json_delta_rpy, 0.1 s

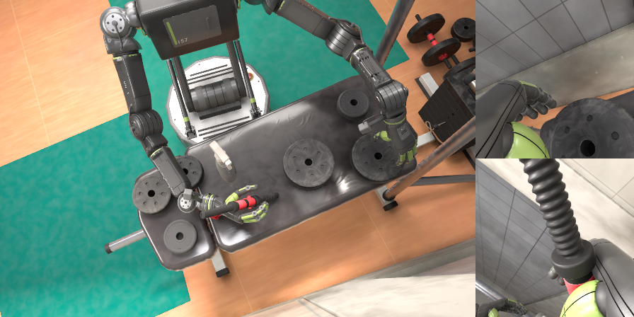R 655 57 167, -23 97 13, 97 21 12, 44, tips 15 17 124, 21 76 125, 4 76 125, -12 77 122, -27 79 109. L 612 482 120, -9 -4 -100, -92 -39 10, 86, tips 15 4 124, 21 -97 125, 4 -97 125, -12 -98 122, -28 -98 106. Base. Camera 901 38 1268, -33 -1 -95, 26 96 -10

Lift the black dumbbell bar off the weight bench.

{"right": {"position": {"x": -1.1, "y": 5.0, "z": 2.5}, "rotation": {"roll": -1.3, "pitch": 0.8, "yaw": 0.0}, "grip": 0.45}, "left": {"grip": 0.90}}
